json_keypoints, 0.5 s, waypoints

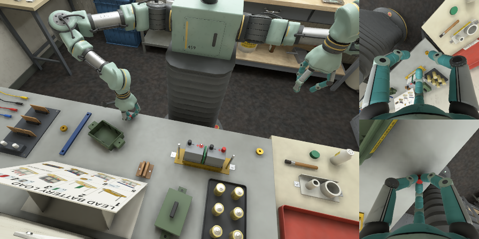R 372 -277 21, 0 0 -100, -100 0 0, 9, tips 0 -11 146, 11 6 146, -11 7 146. L 286 388 300, 0 0 -100, 26 96 0, 46, tips 0 31 146, 26 -15 146, -27 -16 146. Base. Camera 859 58 776, -56 -11 -82, -22 98 2
{"right": {"points": [371.7, -277.0, 140.7, 386.3, -277.3, 20.7, 357.2, -277.2, 20.7], "thumb": [0.0, -11.5, 146.0], "index": [11.5, 5.9, 146.1], "middle": [-11.5, 6.8, 145.8]}, "left": {"points": [285.7, 388.6, 419.7, 294.4, 419.7, 299.6, 277.1, 356.4, 299.8], "thumb": [0.0, 30.8, 146.5], "index": [26.3, -15.1, 146.2], "middle": [-27.1, -15.8, 146.1]}, "base": [0.0, 0.0, 0.000]}

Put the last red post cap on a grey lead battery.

{"right": {"points": [392.3, -231.3, 200.7, 402.4, -231.7, 80.7, 382.4, -231.7, 80.7], "thumb": [0.0, -0.4, 140.0], "index": [-3.4, -2.0, 137.1], "middle": [3.0, -1.6, 136.6]}, "left": {"points": [285.2, 388.8, 419.9, 294.0, 420.0, 299.8, 276.4, 356.8, 300.0], "thumb": [0.0, 30.9, 146.5], "index": [25.5, -15.0, 146.1], "middle": [-26.3, -15.4, 146.0]}, "base": [0.3, 0.3, 0.000]}
